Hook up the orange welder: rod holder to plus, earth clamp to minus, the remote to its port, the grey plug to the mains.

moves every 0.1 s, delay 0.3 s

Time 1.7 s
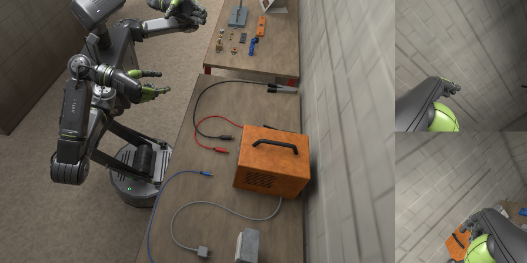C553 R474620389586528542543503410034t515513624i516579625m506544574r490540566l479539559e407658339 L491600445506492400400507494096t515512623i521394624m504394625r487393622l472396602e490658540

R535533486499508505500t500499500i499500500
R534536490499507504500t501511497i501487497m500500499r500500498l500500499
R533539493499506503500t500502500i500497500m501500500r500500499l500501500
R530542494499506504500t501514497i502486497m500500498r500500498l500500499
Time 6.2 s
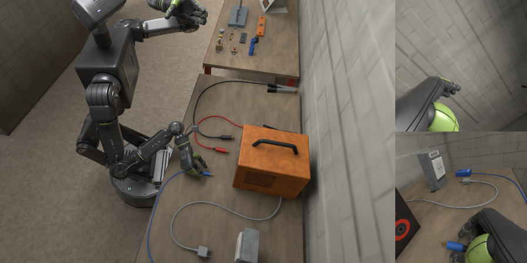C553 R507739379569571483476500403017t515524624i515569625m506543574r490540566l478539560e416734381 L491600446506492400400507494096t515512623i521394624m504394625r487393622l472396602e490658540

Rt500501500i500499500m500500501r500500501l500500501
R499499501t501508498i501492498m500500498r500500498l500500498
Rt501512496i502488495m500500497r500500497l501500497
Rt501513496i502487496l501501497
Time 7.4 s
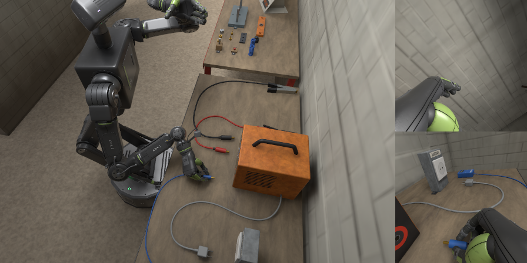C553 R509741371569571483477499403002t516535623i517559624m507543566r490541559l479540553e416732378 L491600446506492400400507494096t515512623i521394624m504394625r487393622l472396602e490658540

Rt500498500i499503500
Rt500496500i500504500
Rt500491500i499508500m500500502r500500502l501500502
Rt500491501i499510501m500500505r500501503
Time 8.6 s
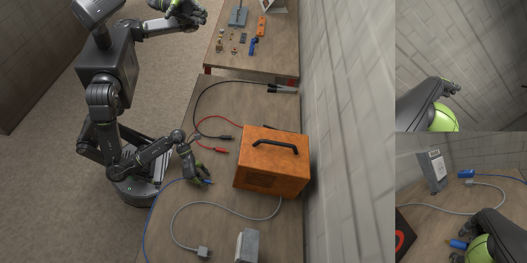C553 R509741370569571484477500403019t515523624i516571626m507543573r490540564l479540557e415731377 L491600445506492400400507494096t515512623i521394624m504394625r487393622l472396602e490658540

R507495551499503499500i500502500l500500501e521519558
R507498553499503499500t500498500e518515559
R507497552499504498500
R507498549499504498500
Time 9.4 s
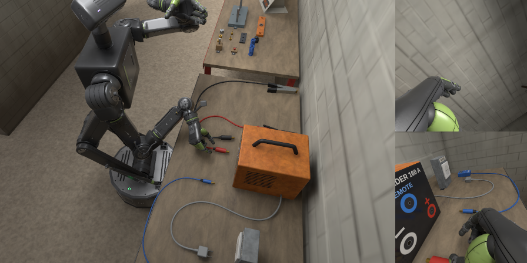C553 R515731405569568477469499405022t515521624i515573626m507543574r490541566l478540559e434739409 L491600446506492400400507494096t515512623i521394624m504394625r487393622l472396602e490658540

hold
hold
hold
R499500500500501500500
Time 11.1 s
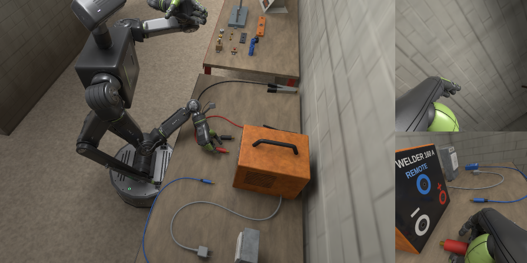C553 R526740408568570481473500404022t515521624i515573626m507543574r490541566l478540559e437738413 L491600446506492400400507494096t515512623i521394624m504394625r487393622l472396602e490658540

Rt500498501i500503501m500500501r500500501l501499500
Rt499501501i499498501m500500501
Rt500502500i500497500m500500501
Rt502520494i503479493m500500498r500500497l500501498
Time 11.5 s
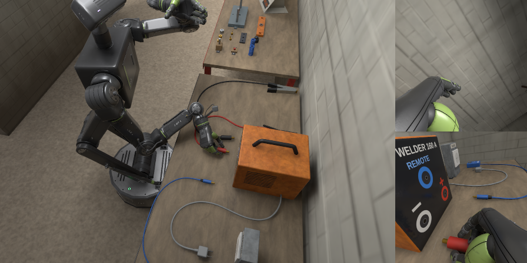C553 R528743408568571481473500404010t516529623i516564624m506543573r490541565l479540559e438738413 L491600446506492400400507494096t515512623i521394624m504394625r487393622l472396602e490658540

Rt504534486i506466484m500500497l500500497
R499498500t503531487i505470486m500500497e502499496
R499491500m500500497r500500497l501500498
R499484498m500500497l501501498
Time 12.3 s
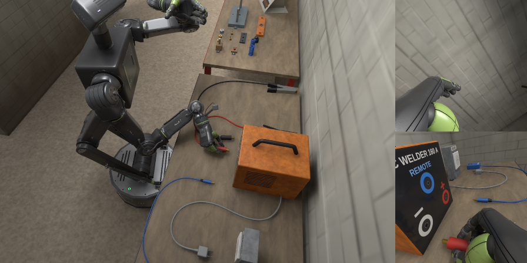C553 R528740407568571481473500404007t515531624i516562624m507543569r491540562l479539556e439737412 L491600446506492400400507494096t515512623i521394624m504394625r487393622l472396602e490658540

R494493454501499502500m500500497l500501498e491500481
R494493457500499502500m500501498r500501498e492500484
R495495468500499502500
R496496480
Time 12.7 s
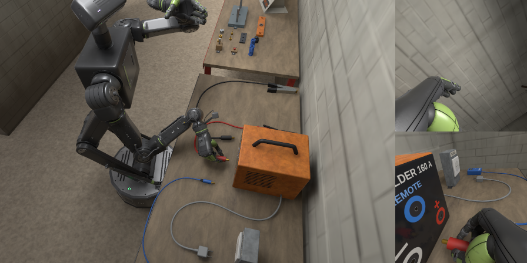C553 R526734389566573483475500403007t515531624i516561624m507543565r490541558l479540553e437737403 L491600446506492400400507494096t515512623i521394624m504394625r487393622l472396602e490658540

R498497491500500501500m500501499r500501499l500501499
hold
R499498501
hold
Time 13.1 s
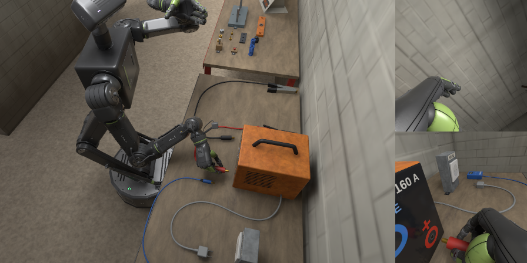C553 R524733376565575484476500403007t516530624i516561624m507544564r490541557l478541552e434736397 L491600445506492400400507494096t515512623i521394624m504394625r487393622l472396602e490658540

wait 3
R499498502500499500500
hold
Rt502536483r500501499
hold
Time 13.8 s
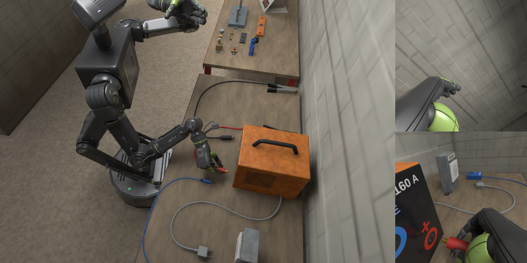C553 R524733376564575484476500403008t516530624i516560624m507545563r490542556l478542551e434736397 L491600446506492400400507494096t515512623i521394624m504394625r487393622l472396602e490658540

hold
R503498498500498501500
R507498496500496501500
R509498495501494502500
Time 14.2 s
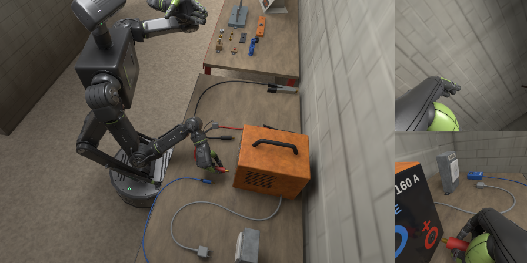C553 R524732377564575484476500403008t516530624i516560624m507545563r490543556l478542551e434736397 L491600446506492400400507494096t515512623i521394624m504394625r487393622l472396602e490658540

R509498495501494502500
R508498496500496501500
R507499498
R507498500
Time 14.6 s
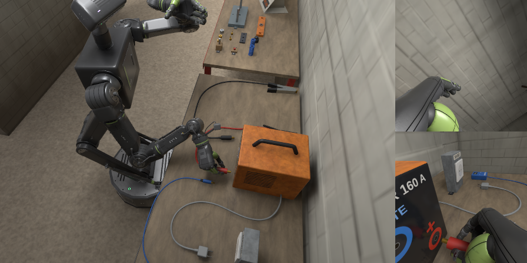C553 R527732375563576488482500402008t516530624i516560624m507545563r490543556l478542551e436735395 L491600446506492400400507494096t515512623i521394624m504394625r487393622l472396602e490658540

R506498501
R505498500
R504498500
R503498501
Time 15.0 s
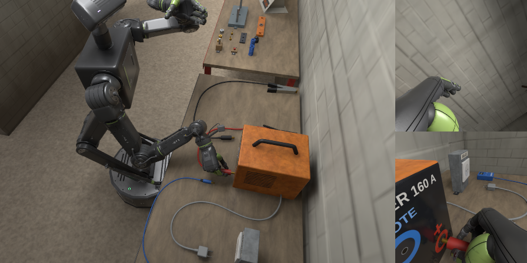C553 R530732374563577490485500401008t516530624i516560624m507545563r490543556l478542551e438734394 L491600445506492400400507494096t515512623i521394624m504394625r487393622l472396602e490658540

hold
hold
R506499501502502499500
R509499502504506499500
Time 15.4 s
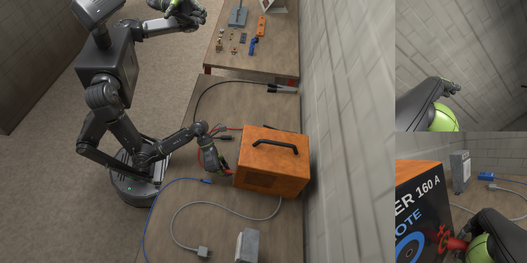C553 R532732374563577490484500401007t514531624i516561624m507545563r490543556l478542551e439734395 L491600445506492400400507494096t515512623i521394624m504394625r487393622l472396602e490658540

R510499503505508499500
R512498503505508499500e517493508
R514499503504507499500
R514500503504506498500
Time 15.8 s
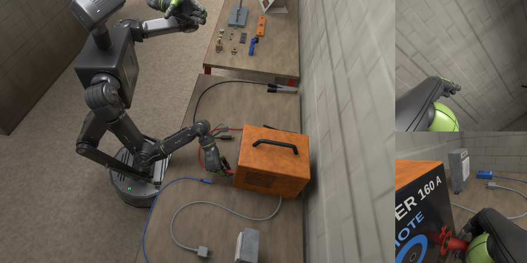C553 R533732374563577489480503402007t513531623i516561624m507545563r490543556l478542551e442733396 L491600445506492400400507494096t515512623i521394624m504394625r487393622l472396602e490658540

R513500503503503498500
hold
hold
R506499502499497500500
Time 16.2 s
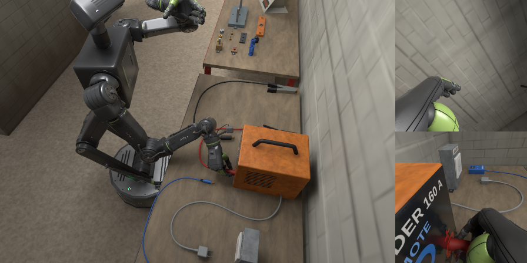C553 R535732373562577486467509406006t509532623i516561624m507545563r490543556l478542551e448731400 L490600445506492400400507494096t515512623i521394624m504394625r487393622l472396602e490658540

R504498502497495500500
R501497501496494500500
R499496501496493500500
R498496501
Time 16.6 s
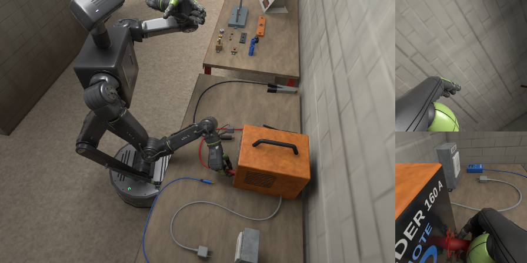C553 R535732374561578486467510406006t509533623i515562624m507545563r490543556l478542551e448731400 L490600445506492400400507494096t515512623i521394624m504394625r487393622l472396602e490658540

R498496502
R498495502
hold
hold
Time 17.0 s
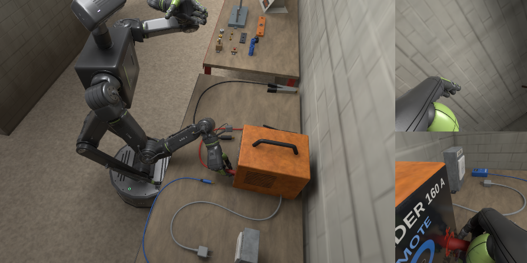C553 R535732374562578487473505404007t512532623i516561624m507545563r490543556l478542551e445732398 L491600445506492400400507494096t515512623i521394624m504394625r487393622l472396602e490658540

hold
R500496501t502519494i503482494
R501496501t501500500i500499500
Rt500498500i500502500
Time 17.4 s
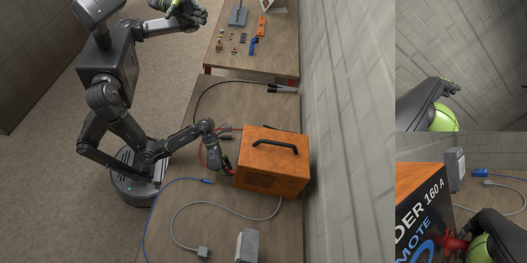C553 R534732374562577487474505404007t512532623i516561624m507545563r490543556l478542551e445732398 L491600445506492400400507494096t515512623i521394624m504394625r487393622l472396602e490658540

R500495502t501496500i500504500
R495493502500500500500t501488500i500511500m500500502r500499502l500499501
R490489505t502489500m500499507r500498506l501497503
R485484514500499499500t502492500m500498507r500499504l501498505
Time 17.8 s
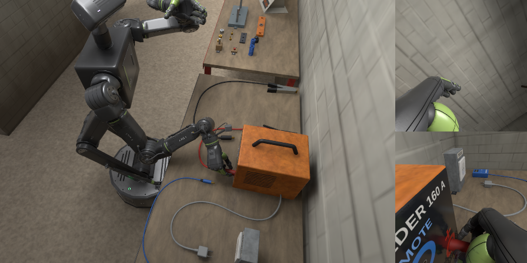C553 R535731374562577487474505404009t512530624i515563625m507545563r490543556l478542551e445732398 L491600446506492400400507494096t515512623i521394624m504394625r487393622l472396602e490658540

R483482525499497499500t502499500i500501500m500499507r500497504
R486488537498495498500t501501501m499500505r500499505l500500502e496505510
R492497547498494497500t501501501l500500503e495506514
R495501550498494496500m500500502e495506518
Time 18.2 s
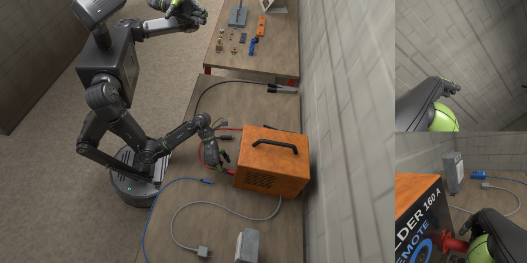C553 R530726378563576488475505403024t514519623i515574625m507543569r490541560l479539555e445732398 L491600445506492400400507494096t515512623i521394624m504394625r487393622l472396602e490658540

R495501550498494496500r500500502l500500503e496505520
R495502550499494497500m500500501r500500501e495505521
R495505549499494497500e495505521
R495510547498494497500e492505518
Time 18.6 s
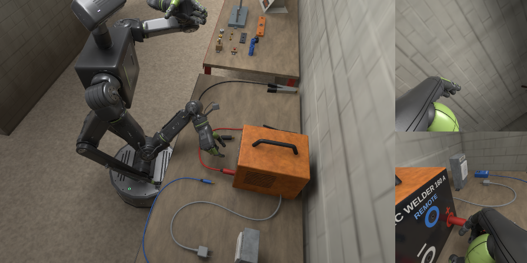C553 R527724398568573491484503401023t515520624i515573625m506543573r490540565l479539558e443735404 L491600446506492400400507494096t515512623i521394624m504394625r487393622l472396602e490658540

R496515542498494497500e490506515
R497513531499495497500e491504511
R497509520500497498500
R498504509
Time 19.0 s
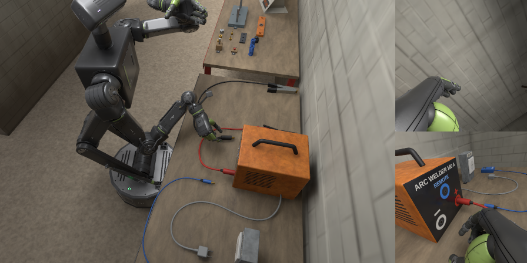C553 R526728419572570495493500400023t515520624i516573625m506543574r490540566l478539559e440737413 L491600446506492400400507494096t515512623i521394624m504394625r487393622l472396602e490658540

hold
hold
hold
hold
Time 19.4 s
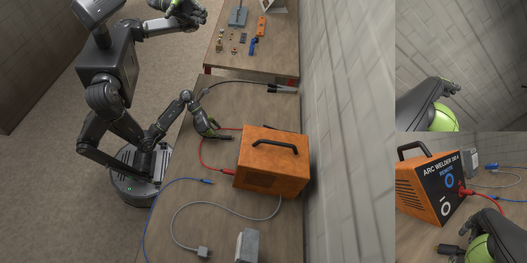C553 R525731427573568497496500400023t515520624i516573625m506543574r490540566l478539559e437738417 L491600446506492400400507494096t515512623i521394624m504394625r487393622l472396602e490658540

R499498499
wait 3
R504503499500499500500
R509508499500497501500
R514513498500496502500
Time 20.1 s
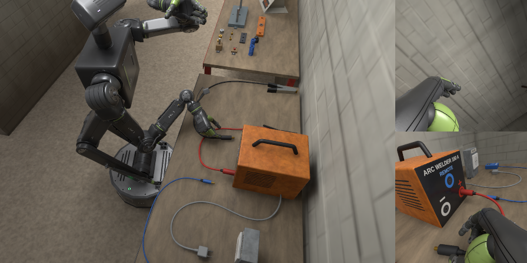C553 R525731426573568497496500400023t515520624i516573625m506543574r490540566l478539559e437738417 L491600446506492400400507494096t515512623i521394624m504394625r487393622l472396602e490658540

R518516498500495502500
R516516498500496502500
R511513499t500503500i499497500
R507510500500499500500t501510498i501492499m500500499
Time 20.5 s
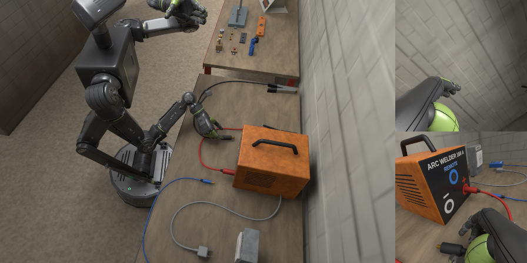C553 R529735426572569500500500400023t515520624i516573625m506543574r490540566l478539559e438738416 L491600446506492400400507494096t515512623i521394624m504394625r487393622l472396602e490658540

R504508501t500503500i500498500m500500501
R501504500t501512498i501489498m500500499r500501499l501500499
R500501500t500499500i500501500m500500501r499500500l501500501
Rt499502501i499498501
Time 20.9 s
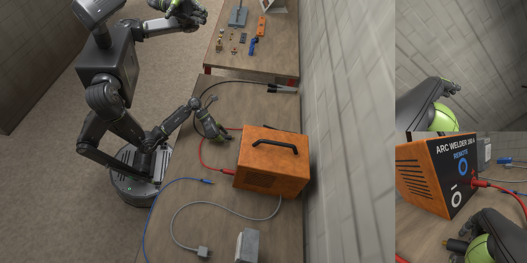C553 R535741426571571503504500400018t515523624i515570625m506543574r490540566l478539559e439738415 L491600446506492400400507494096t515512623i521394624m504394625r487393622l472396602e490658540

Rt500503500i500498500l500500501
Rt501519494i502482494m500500497r500501498l500500498
Rt504533486i506467486r500500497
R499498500t504535483i506466483m500500497l501500497
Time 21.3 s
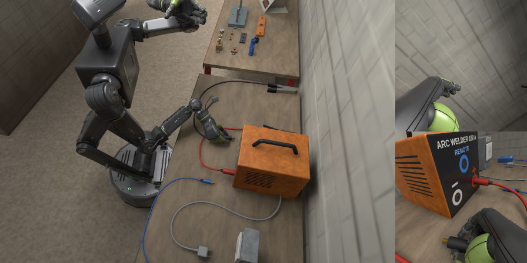C553 R536743425571571503504500400012t515528624i516567625m506543574r490540566l479539559e439738415 L491600446506492400400507494096t515512623i521394624m504394625r487393622l472396602e490658540

R499493500t504534484m500500497r500500497e504498497
R499487498500501500500t504535483i507467483m500500497r500500497l501501498
R497484490500505501500i506466483m500500497l500500498
R494484481500510502500t504535483m500500497r500500497l500500498
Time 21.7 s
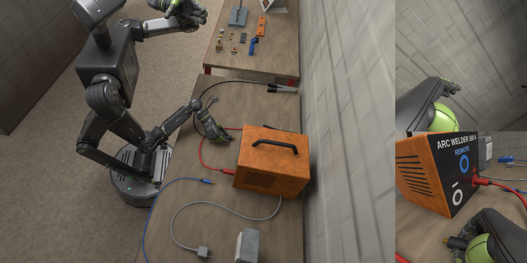C553 R536742425571571503504500400006t516532623i515563624m506543571r490540563l479539557e439738415 L491600446506492400400507494096t515512623i521394624m504394625r487393622l472396602e490658540

R492487475500514503500
R492489471500515503500m500500497r500501497l500501498
R492491470501515503500
R492492471501515503500e511494496
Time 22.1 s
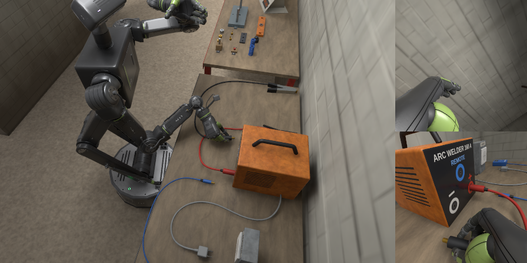C553 R535737421570572498496500400006t515532623i516563625m506543568r490540560l479540555e442736415 L491600446506492400400507494096t515512623i521394624m504394625r487393622l472396602e490658540

R493493478500512503500m500501498r500501498l500501498
R495494484500508502500
R497497493500504501500
R499498498m500501499r500502499
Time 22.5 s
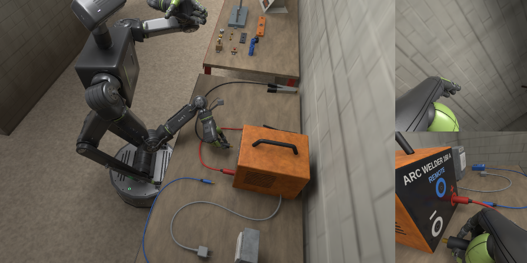C553 R531734408564575483474501403006t515532623i516563625m506543565r490541558l478541553e445735415 L491600446506492400400507494096t515512623i521394624m504394625r487393622l472396602e490658540

hold
hold
R503498499500498501500
R506498498500496501500
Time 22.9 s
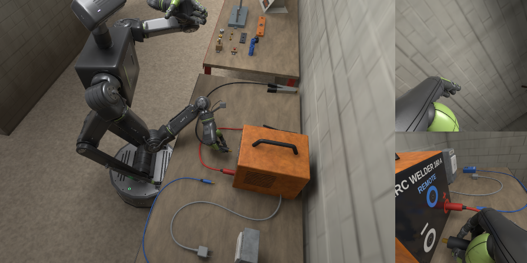C553 R530732403561576479467500406007t515532623i516563625m506545563r490542556l478541551e447734414 L491600446506492400400507494096t515512623i521394624m504394625r487393622l472396602e490658540

R508499497500495500500
R509499497500494500500
R509498498
R507499498
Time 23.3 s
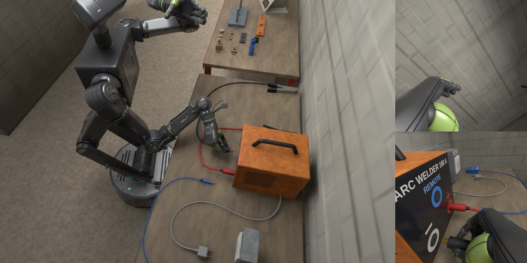C553 R532732403561577481470500405007t515532623i516563625m506545563r490543556l478541551e448733414 L491600446506492400400507494096t515512623i521394624m504394625r487393622l472396602e490658540

R506499499
R505498499
R505498500
R504498500
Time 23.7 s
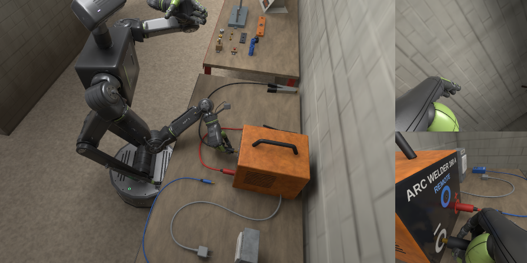C553 R536733402562577483474500403007t515532623i516563625m506545563r490543556l478541551e449732412 L491600446506492400400507494096t515512623i521394624m504394625r487393622l472396602e490658540

R503499500
hold
R502499500t507535483
hold
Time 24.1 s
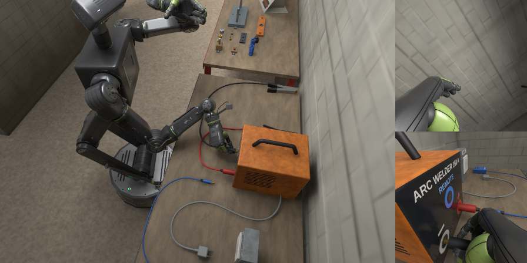C553 R538732401562577483474500403007t514533623i516563625m506545563r490543556l478541551e451731413 L491600446506492400400507494096t515512623i521394624m504394625r487393622l472396602e490658540

hold
R504499500502502500500
R507499501503504499500
R509498501504506498500
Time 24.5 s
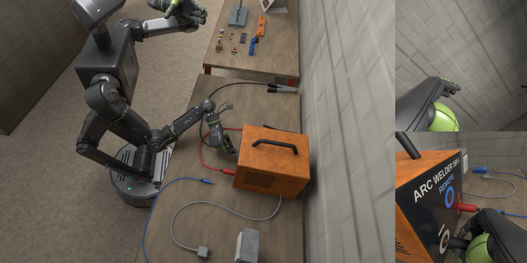C553 R538732401562577483474500403007t514533623i516563625m506545563r490543556l478541551e451731413 L491600446506492400400507494096t515512623i521394624m504394625r487393622l472396602e490658540

R510498501504507498500
R512498502504507498500
R513499502504507498500t508534484
R515499502504506498500
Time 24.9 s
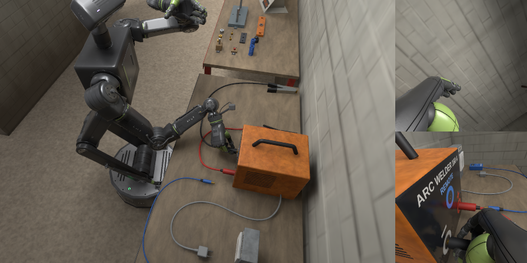C553 R540732401561577482467504406006t512533623i516563625m506545563r490543556l478541551e453730415 L491600446506492400400507494096t515512623i521394624m504394625r487393622l472396602e490658540

R515500502504504498500
R512500503502502499500
hold
R510500502
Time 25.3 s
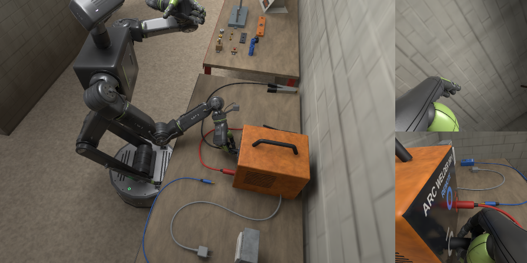C553 R542732401560577479456510411004t508537622i516566625m506545563r490543556l478541551e458727419 L490600446506492400400507494096t515512623i521394624m504394625r487393622l472396602e490658540

hold
R509500502
R507499501499496499500
R504498501497494499500
R501497500496493500500
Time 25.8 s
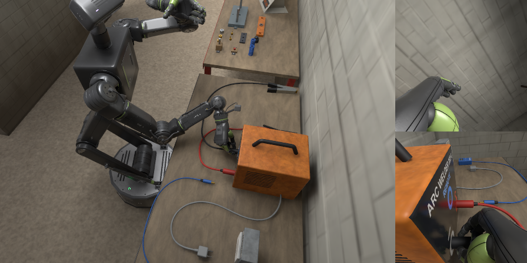C553 R542732401559578478454511412003t507538621i515567625m506545563r490543556l478541551e459725420 L490600446506492400400507494096t515512623i521394624m504394625r487393622l472396602e490658540

R499496499496493501500
R499496500498495500500
R498495500e499501494
hold
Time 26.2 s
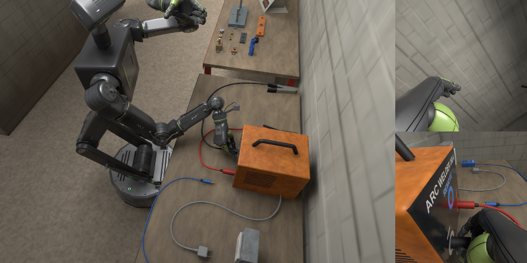C553 R542732401560577479459507409004t509538622i516567625m506545563r490543556l478541551e457727419 L491600446506492400400507494096t515512623i521394624m504394625r487393622l472396602e490658540

hold
hold
Rt507532484
Rt505525489i504471488
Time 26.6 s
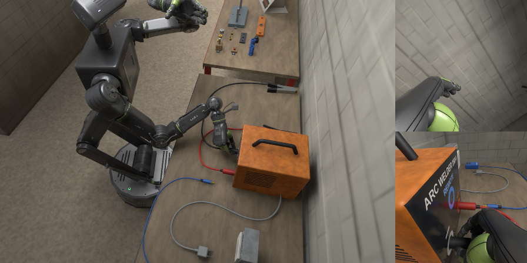C553 R541732401560578480462505408004t510536622i516566625m506545563r490543556l478541551e456728417 L491600446506492400400507494096t515512623i521394624m504394625r487393622l472396602e490658540

R500496500t502509497i501490497
R501496499t501499500i500501500
Rt501497500i500503500
R499496499t501496500i500505500
R494493500t504484501i500511500m500499505r500498504l500499504
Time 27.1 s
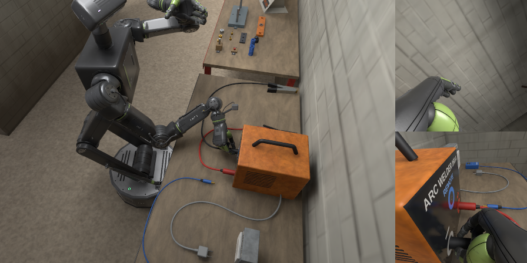C553 R541732401560577480462506408005t510536623i516566625m506545563r490543556l478541551e456728417 L491600446506492400400507494096t515512623i521394624m504394625r487393622l472396602e490658540

R489489501t503486501i499506500m500498507r500499504l500499503
R480484498499499500500t503490501m500498507r500498507l501498506
R471482492499499499500t502502501i499496500m500500508r500499507l501499506
R466487481498498497500i500496500l501499505
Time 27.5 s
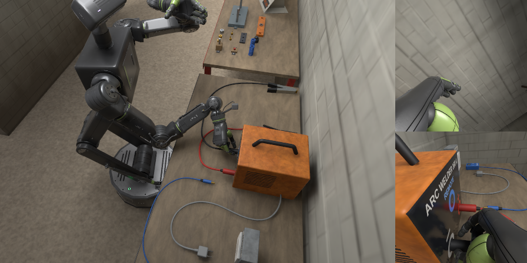C553 R541730401561577480462506407014t511529623i516572625m506545564r490542556l478541551e456728416 L491600446506492400400507494096t515512623i521394624m504394625r487393622l472396602e490658540

R464496472497497497500i500495500e469515472
R463501468497496497500t502510498i501491498m499500500e464514469
R463501468498496497500t501501500i500498500
R463503469498497497500e455514485
